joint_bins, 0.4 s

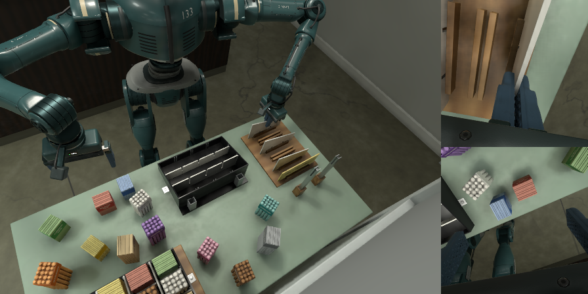R joints 96 56 -82 98 -85 102 -137, 467 -288 324, 0 0 -100, 0 -100 0, 110. L joints 68 87 -104 125 66 -62 -33, 281 368 69, 1 0 -100, -98 -22 -1, 3. Torso joints 488. Base. Camera 865 -137 957, -49 26 -83, 32 94 10

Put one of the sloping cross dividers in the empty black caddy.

128 128 128 128 128 128 128 255 135 137 137 137 138 115 123 1 128 128 128 128
